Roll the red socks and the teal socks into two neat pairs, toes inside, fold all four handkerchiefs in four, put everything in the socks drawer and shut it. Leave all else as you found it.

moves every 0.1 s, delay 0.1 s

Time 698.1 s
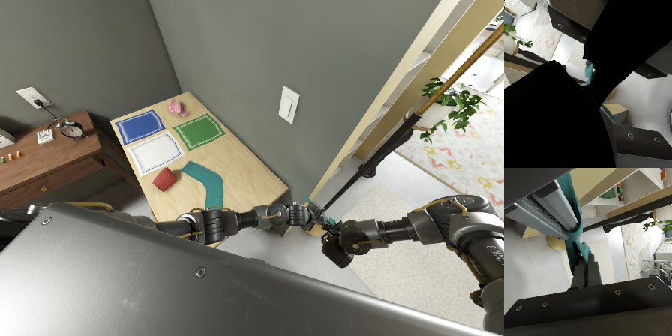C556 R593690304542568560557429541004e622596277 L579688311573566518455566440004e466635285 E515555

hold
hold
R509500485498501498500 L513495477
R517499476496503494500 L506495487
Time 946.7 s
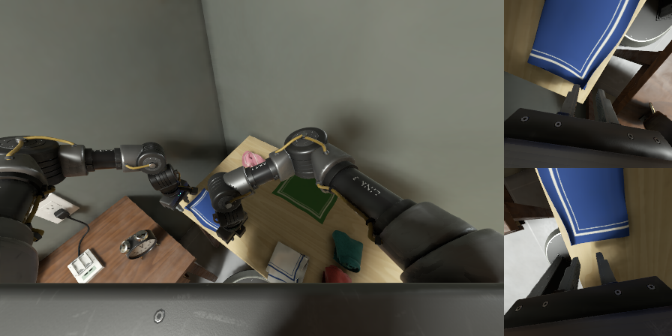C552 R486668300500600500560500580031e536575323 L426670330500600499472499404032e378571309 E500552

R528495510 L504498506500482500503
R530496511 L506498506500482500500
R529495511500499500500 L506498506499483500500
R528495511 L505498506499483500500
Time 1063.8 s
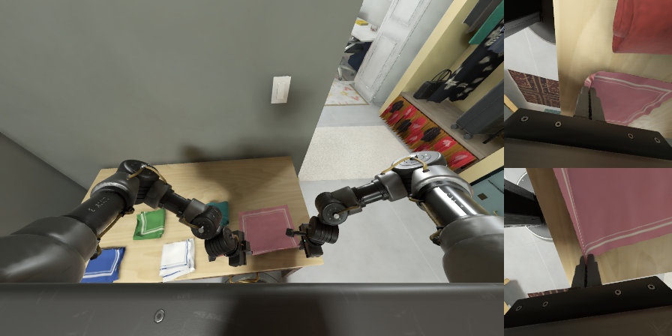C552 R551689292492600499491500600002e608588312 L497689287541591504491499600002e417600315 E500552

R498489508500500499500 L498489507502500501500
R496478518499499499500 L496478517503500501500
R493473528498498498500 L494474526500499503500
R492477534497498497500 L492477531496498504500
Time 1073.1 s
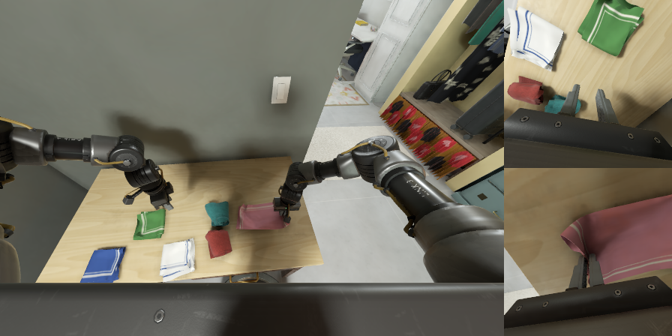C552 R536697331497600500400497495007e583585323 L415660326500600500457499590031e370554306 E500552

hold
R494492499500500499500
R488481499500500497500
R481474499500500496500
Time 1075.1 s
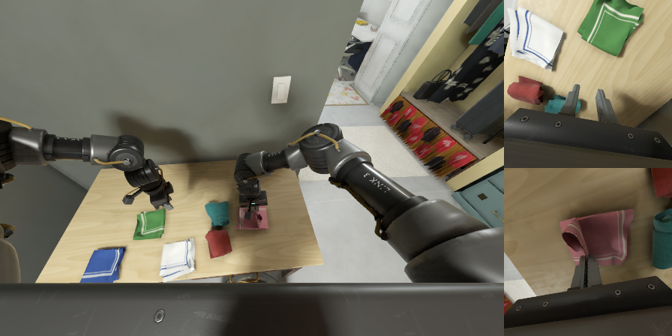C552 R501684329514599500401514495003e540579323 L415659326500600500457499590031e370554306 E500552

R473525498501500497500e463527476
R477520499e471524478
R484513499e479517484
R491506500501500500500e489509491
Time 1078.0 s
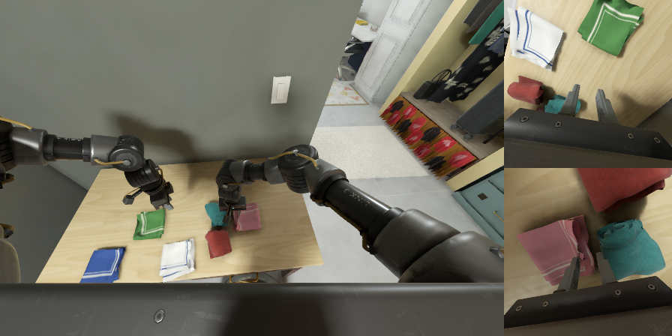C552 R480685327499600500400499497032e533586319 L416660326500600500457500590031e371554306 E500552

R537481490500510499500
R539482490500510500500
R537483489499511500500e538489512
R536483489499511500504e536485511
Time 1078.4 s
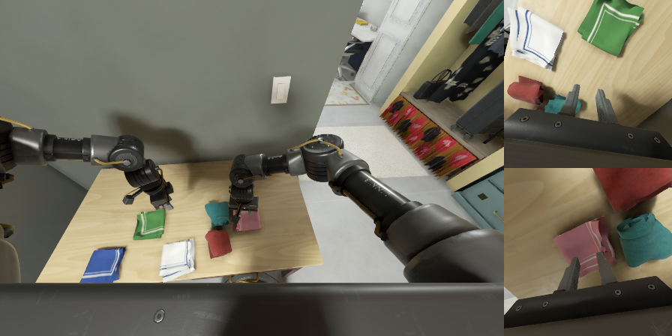C552 R495677323499600501401499512032e550582324 L415659326500600500457500590031e370554306 E500552

R537485488499513500500e536487508
R539489487500515499505e533487506
R541491486499516499500e533489504
R541491486499517500500e537491502
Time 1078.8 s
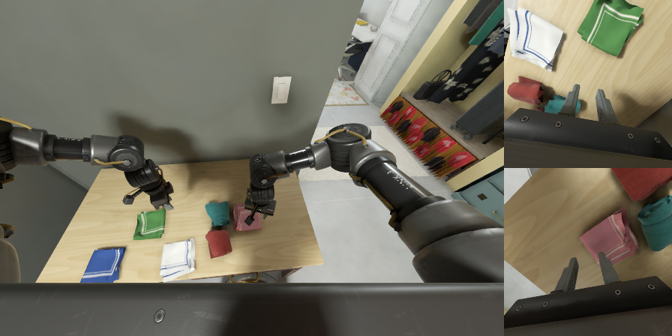C552 R511672318500600501405500532038e565577327 L416660326500600500457500590031e370554306 E500552

R540491486499517500500
R539491487500516500505e536490499
R539491487500517500500e536488498
R539491487499517500500e538491495
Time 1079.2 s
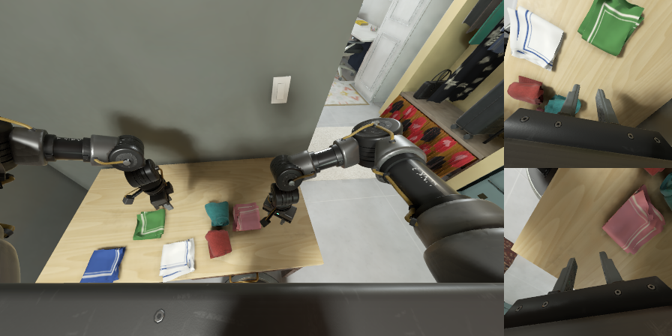C552 R526668313500600501414499551043e577574327 L415660326500600500457500590031e370554306 E500552

R540491487499516499500
R538491488500515499500
R525494491500511500500
R509498496499504500503
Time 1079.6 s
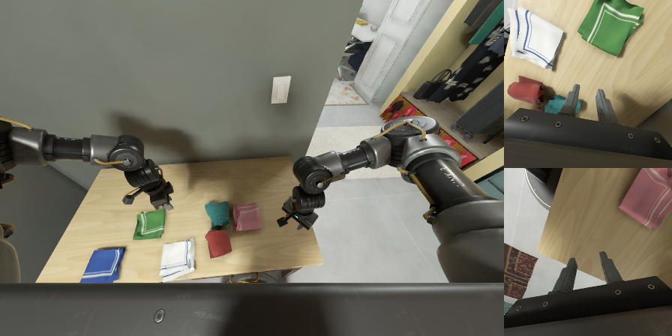C552 R542664308500600501429499571043e595571323 L415659326500600500457499590031e370554306 E500552

hold
hold
R499500500500500500500
hold
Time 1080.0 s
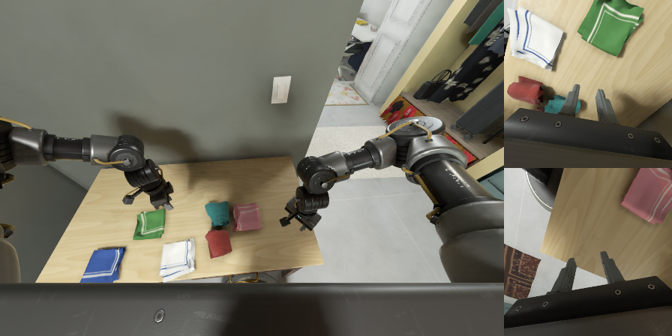C552 R543664307500600500429500571046e596571323 L416660326500600500457500590031e371554306 E500552

hold
R501500500
hold
B495500501
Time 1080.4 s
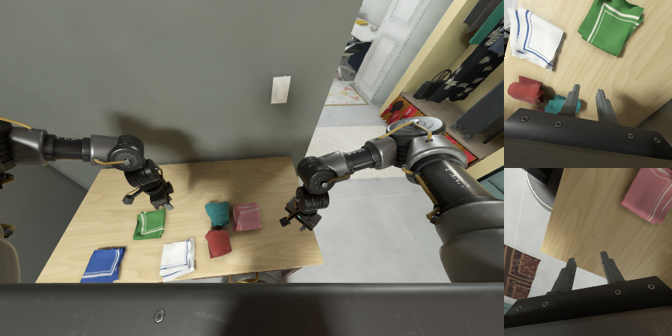C552 R543664307500600500429500571046e596571323 L415659326500600500457499590031e370554306 E500552

B486500502
B475500504
B465500506
B457500507
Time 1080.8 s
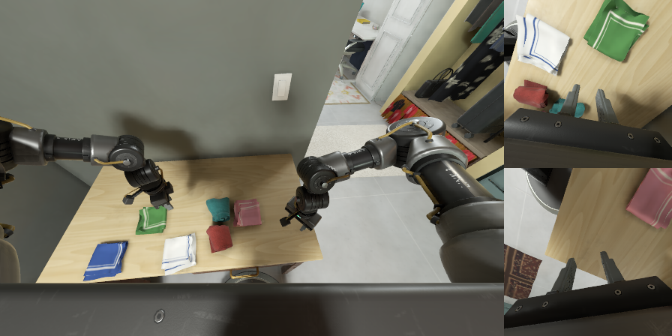C553 R543664307500600500429500571046e596571322 L415660326500600500457500590031e370554305 E500552

B448500508
B443499509
B437499511
B435499510
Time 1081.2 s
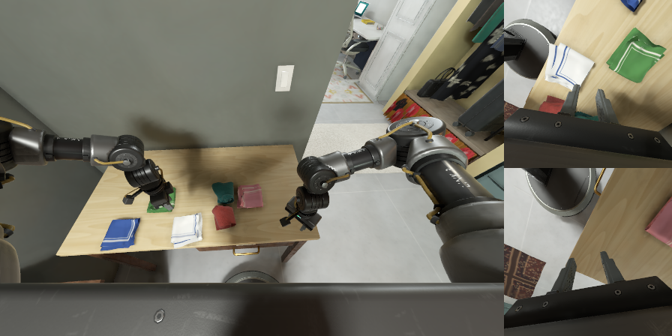C552 R543664307500600500429500571046e596571323 L415660326500600500457500590031e370554305 E500552

B432499509
B434499510
B437500509
B442500508
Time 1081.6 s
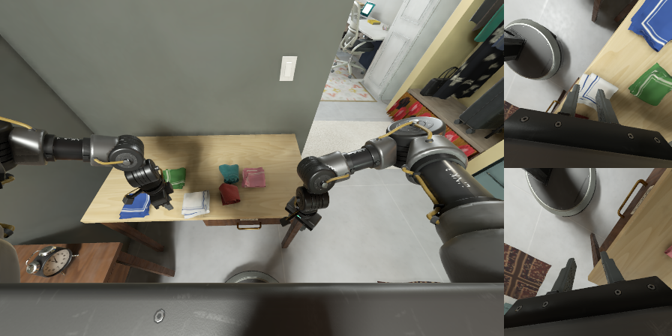C552 R543664308500600501429500571046e596571324 L415659327500600501457499590031e370554307 E500552

B446500509
B455500509
B463500506
B474500505
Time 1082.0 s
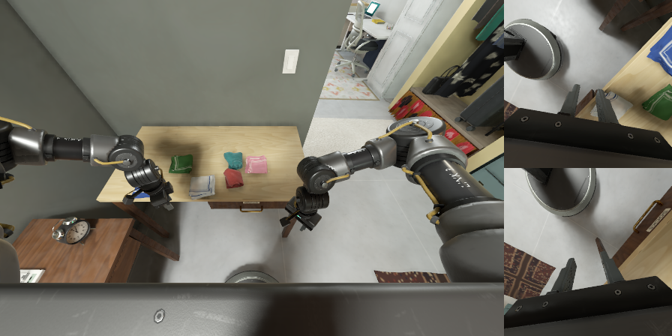C552 R543664308500600501429500571046e596571324 L416659327500600501457499590031e370554307 E500552

B483500503
hold
hold
B500500500
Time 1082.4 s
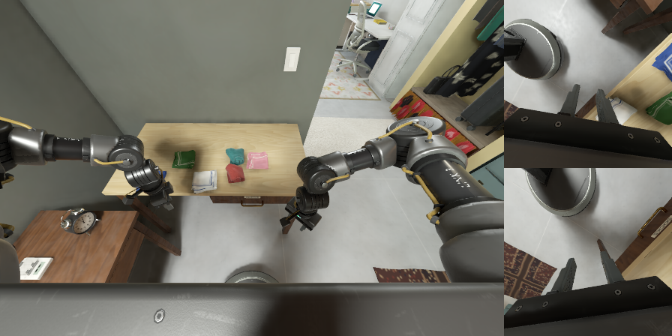C552 R543664308500600500429500571046e596571323 L415659326500600501457499590031e370554306 E500552

R500503500 L500503500
R500507498e500508500 L500507498e500508500
R500515498e500516500 L500515498e500516500
R500523500e500523500 L500523500e500523500
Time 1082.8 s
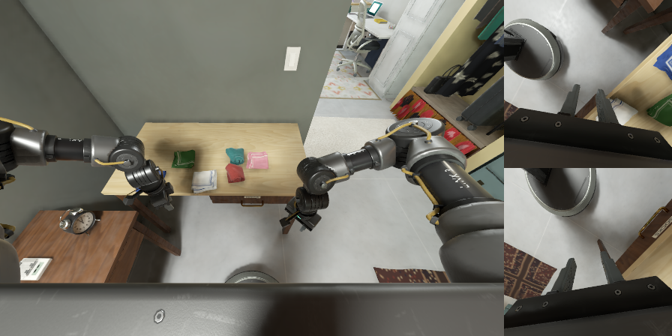C552 R543665308500600500429500571046e596571324 L415660326500600501457499590031e370555307 E500552

R500528502e500527499 L500528502e501526500
R500526501e500525499 L500526501e500524500
R500521500e500521500 L500521499e500521500
R500519499e500520500 L500519499e500521500
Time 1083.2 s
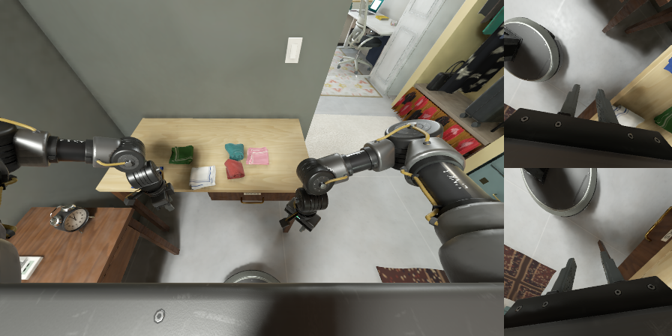C552 R543666307500600500429500571046e596572322 L415661326500600500457500590031e371555306 E500552

R500520499e500520500 L500520499e500521500
R500520500e500520500 L500520500e500520500
R500520501e500520500 L500520500e500520500
R500517501e500518501 L500517500e499518500
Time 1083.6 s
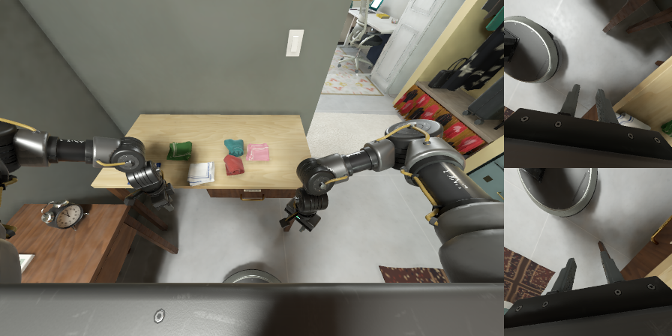C552 R543666307500600500429500571046e596572323 L415661326500600500457500590031e371555306 E500552

R500511500e500512502 L500511500e499514499
hold
hold
hold
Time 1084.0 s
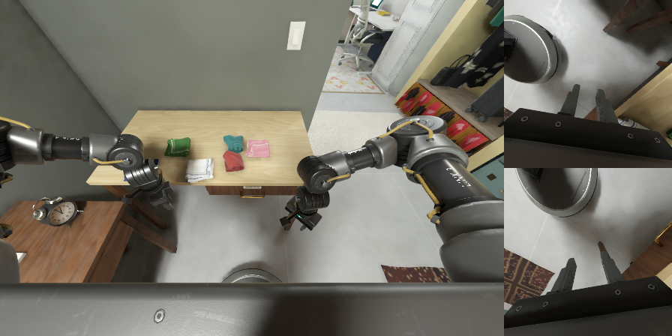C552 R543664308500600500429500571046e596570323 L415659326500600500457500590031e370554306 E500552

hold
hold
R491506508506504502497
R482512516511509505495
R478514519513511506500
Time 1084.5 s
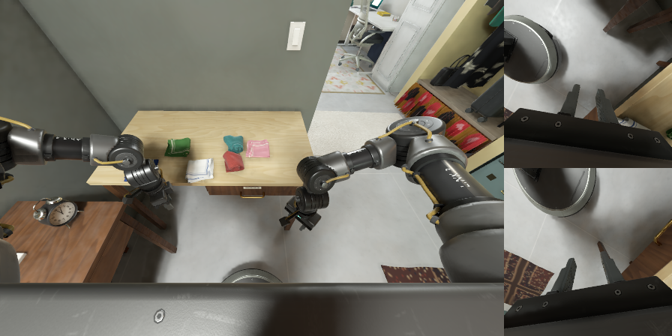C552 R540666310498600506432495573041e594573323 L415659326500600500457499590031e370554306 E500552

R479514520514511506500
R478514521515511506500
R478514520515511506496
R479513520514511506500
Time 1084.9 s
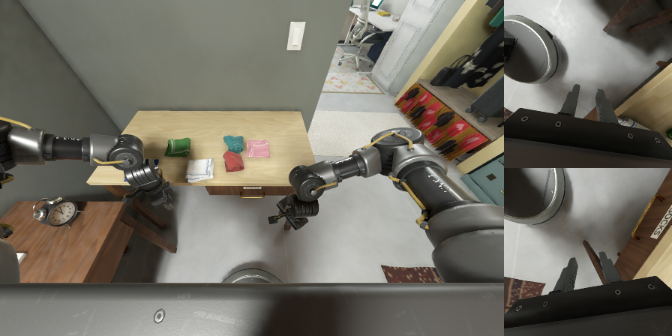C552 R531672318492596526446474580037e588582322 L415659326500600500457499590031e370554306 E500552

R479513520514511506500
R479513521515511506500
R479513520515512506496e480521495
R479512520515512506500
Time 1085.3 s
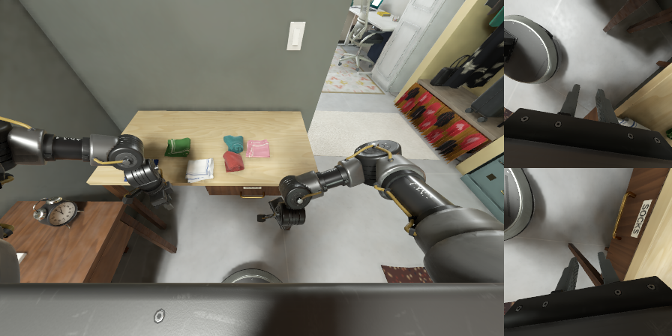C552 R522677327490588546462454580033e581591320 L415659326500600500457499590031e370554306 E500552

R479512520514511506500
R480512519514511506500
R480512519515511506495
R480512519515511506500
